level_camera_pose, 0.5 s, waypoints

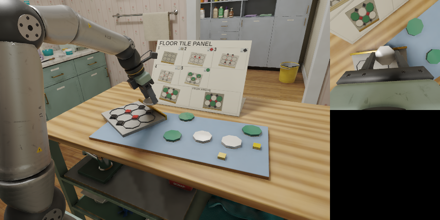R -80 326 759, 31 93 19, 54 0 -84, 57. Camera 411, -3 45 89, 100 7 0
R480582440531593519554500416057

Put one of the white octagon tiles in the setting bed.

R459586451529593521557500418037
